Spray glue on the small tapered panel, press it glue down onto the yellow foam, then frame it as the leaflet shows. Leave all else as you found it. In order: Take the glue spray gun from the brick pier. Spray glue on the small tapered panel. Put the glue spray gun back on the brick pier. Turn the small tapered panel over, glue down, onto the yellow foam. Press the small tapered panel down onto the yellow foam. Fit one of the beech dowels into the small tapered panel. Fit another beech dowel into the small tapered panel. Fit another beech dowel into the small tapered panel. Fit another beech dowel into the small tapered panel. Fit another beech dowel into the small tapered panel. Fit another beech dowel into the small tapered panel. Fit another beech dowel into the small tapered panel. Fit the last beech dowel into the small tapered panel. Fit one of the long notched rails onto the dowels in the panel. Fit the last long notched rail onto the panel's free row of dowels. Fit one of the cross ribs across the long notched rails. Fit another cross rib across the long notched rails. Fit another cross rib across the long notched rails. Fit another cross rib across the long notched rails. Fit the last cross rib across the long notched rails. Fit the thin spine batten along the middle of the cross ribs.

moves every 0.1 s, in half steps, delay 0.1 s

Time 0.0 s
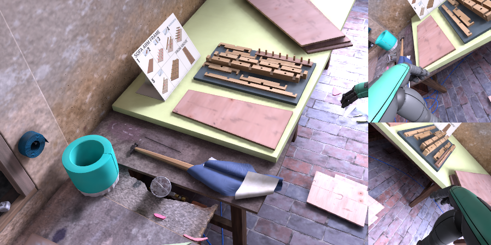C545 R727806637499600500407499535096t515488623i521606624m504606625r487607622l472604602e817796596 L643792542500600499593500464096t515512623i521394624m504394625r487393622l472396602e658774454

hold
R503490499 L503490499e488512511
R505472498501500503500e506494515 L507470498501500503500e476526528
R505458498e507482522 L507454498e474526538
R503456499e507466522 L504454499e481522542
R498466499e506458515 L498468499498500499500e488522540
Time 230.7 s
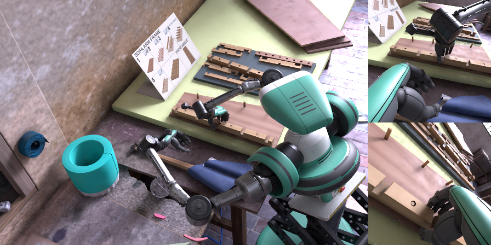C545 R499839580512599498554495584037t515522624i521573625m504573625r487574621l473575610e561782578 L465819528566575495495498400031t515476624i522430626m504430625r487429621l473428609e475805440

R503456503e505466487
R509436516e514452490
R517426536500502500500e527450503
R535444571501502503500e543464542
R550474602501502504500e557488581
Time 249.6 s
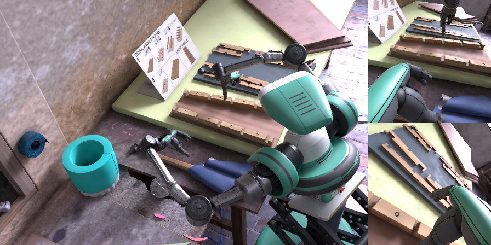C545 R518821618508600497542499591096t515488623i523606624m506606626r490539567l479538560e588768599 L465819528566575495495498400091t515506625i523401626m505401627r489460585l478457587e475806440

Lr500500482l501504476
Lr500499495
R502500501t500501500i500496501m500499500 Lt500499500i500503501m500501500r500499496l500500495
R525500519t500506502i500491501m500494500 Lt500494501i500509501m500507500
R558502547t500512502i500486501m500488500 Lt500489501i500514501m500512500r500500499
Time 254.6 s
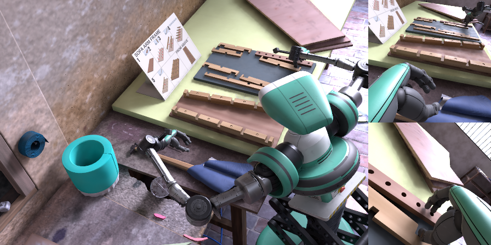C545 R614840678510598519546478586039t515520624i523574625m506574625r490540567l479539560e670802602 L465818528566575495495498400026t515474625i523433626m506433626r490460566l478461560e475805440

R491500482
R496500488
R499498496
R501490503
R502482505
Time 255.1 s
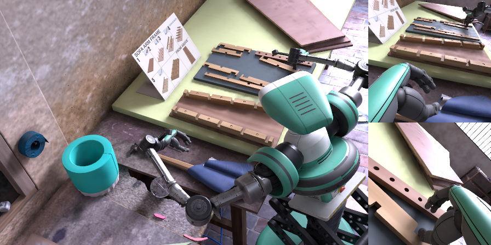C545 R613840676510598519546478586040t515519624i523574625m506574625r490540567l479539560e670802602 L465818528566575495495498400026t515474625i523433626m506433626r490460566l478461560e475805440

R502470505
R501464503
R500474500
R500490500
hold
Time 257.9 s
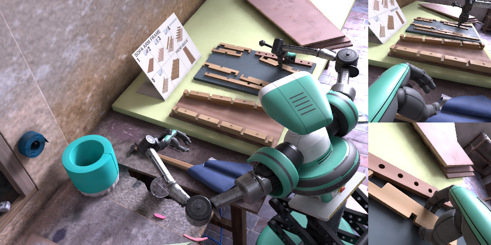C545 R596842678499600499566502575032t515523624i523570625m506570625r490540564l479540557e651793613 L465818528566575495495498400026t515474625i523433626m506433626r490460566l478461560e475805440

R500476500i500493499m500492498r500500497l501501498
R500456500t501515497l501500498
R500444500r500500497l500500498
R499438502r500500497l500500498
R499442502
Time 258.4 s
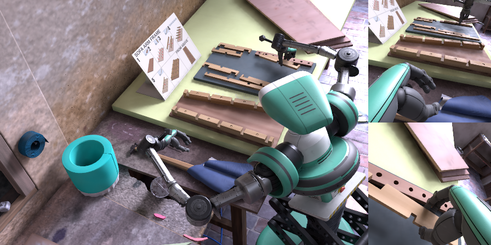C545 R596831678499600499566501575031t515523624i524570625m506569625r490540560l479540554e650791613 L465818528566575495495498400026t515474625i523433626m506433626r490460566l478461560e475805440

R500462500i499493498r500501497l500501498
hold
hold
Rr500501498l500501498
R496498494497500501500 L505498504
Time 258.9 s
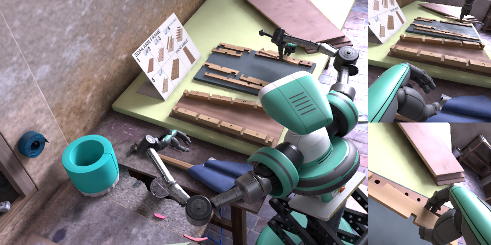C545 R596827678499600499566502575031t515523624i524569625m506569625r490541557l478541552e650790613 L465818528566575495495498400026t515474625i523433626m506433626r490460566l478461560e475805440

R478492465487498506500 L524488521506502508500
R458488433476494513500t502515496r499502499e497486497 L547476542511504517500
R446484416471492517500 L560468552512504519500
R443482413468492519500 L563470556512504521500
R442484410468492519500 L561470555512504521500
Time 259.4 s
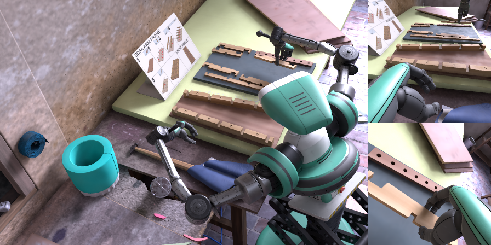C545 R585824662489597479561523576031t516523624i524570625m506569625r490543556l478542551e649788613 L476813538555583499491505401025t515474625i523433626m506433626r490460566l478461560e474805442

R444486411468490519500 L561470555512504519500
R444484411466490518500e489488501 L561470555514504520500
R443484413466492518500 L561470555514504520500
R441484412466492518500 L560470552514504520500e489486538
R442488410466490520500 L560472552512504519500e488488540
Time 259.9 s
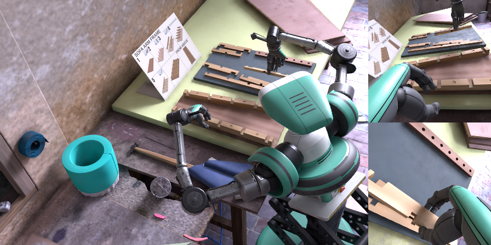C545 R570819638477585452549553570031t516523624i524570625m506569625r490543556l478542551e645786614 L491806553539592508485515402025t515474625i523433626m506433626r490460566l478461560e471803451

R442486410468490521500 L561472555512504519500e488486547
R442486410468492519500 L561472555512504519500e489484556
R442486410466492518500 L562472553514506520500e492482559
R442488410466492520500 L562472553514506520500e495478558
R440486410468492521500t500515497 L562472553514504520500
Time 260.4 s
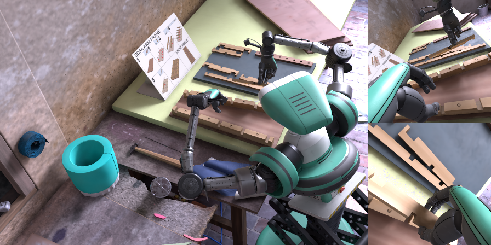C545 R554815614469563429533577554031t517523624i524570625m506569625r490543556l478542551e641786615 L506799568523596517477522405025t515474625i523433626m506433626r490460566l478461560e469799466

R440488410468492521500 L560474552512504521500
R440488410466490520500 L556486553512504519500
R442488410466490518500e472506507 L550502551512502515500
R441488408468492519500e473504505 L534524537508502509500
R443488413470494519500 L516536520
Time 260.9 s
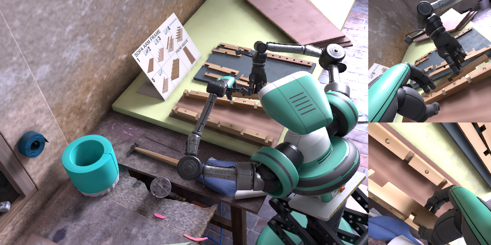C545 R539811590467535412515594532031t516523624i524570625m506569625r490543556l478542551e633787617 L519797581510596525471527408025t515474625i523433626m506433626r490460566l478461560e470794481

R465492443479496512500 L504530508
R486496478
hold
R500498500499500502500
L500502500
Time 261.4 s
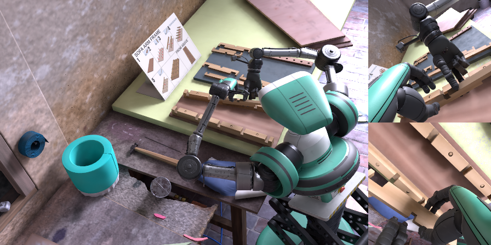C545 R534809583467525409510597524031t516523624i524570625m506569625r490543556l478542551e631789617 L520801582510596526470527409025t515474625i523433626m506433626r490460566l478461560e469796481

L496520507498506495500
L493538514496510488500
L497546516497508490500
L502542511
Rt499515496m500492497 L505526504
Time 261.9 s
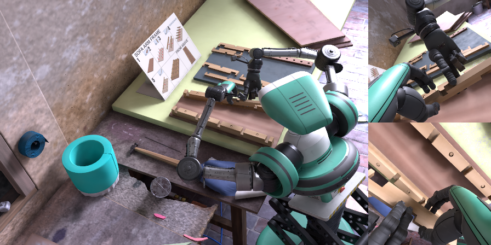C545 R534810583467525409509597523031t516523624i524570625m506569625r490543556l478542551e631789617 L519810585516596523467527410025t515474625i523433626m506433626r490460566l478461560e469802482

R503498499
hold
hold
Lt500497500i500504500m500504500
Lt500495500i500506500m500506500
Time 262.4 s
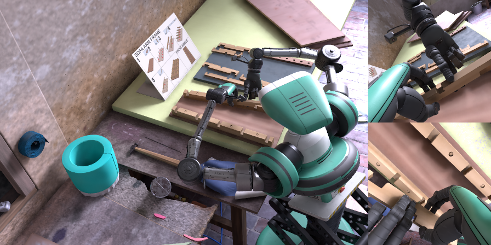C545 R534810583467525409509597523031t515523624i524570625m506569625r490543556l478542551e631789617 L519811585516596523467527410025t515473625i523434626m506434626r490460566l478461560e469802482

Lt500495500i500506500
Lt500495500i500506500m500506500
Lt500495500i500506500m500506500
Lt500495500i500506500m500506500
Lt500499500i500505500m500506500
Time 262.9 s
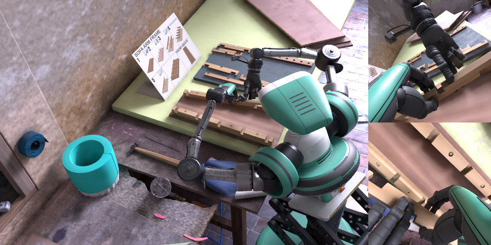C545 R534810583467525409509597523031t515523624i524570625m506569625r490543556l478542551e631789617 L519811585516596523467527410010t515467625i524442626m506443626r490460566l478461560e469802482

Lt500495498i500503498m500502498
L500500500t501488496i499505497m499504497r500500497l501500498
Lt501481494i498507497m499505496l501500497
Lt501483494i498508497m499507496r500500497
Li498509497r500500497l501500497
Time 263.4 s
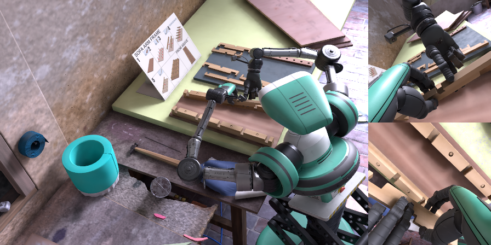C545 R534810583467525409509597523031t515523624i524570625m506569625r490543556l478542551e631789617 L519811585516596523467527410007t515465624i524443626m506443625r490460563l479461557e469802482

Lr500500497
Ll501500498
Lr500500497l500500498
Rt501511498i500495499m499494498
Rt500504500i500498500m500498500 Lr500499497l500500498
Rt500499500i500501500m500501500
Rt500499500i500501500 Lm500507497r500499498l500499498
Rt500498500i500502500m500502500
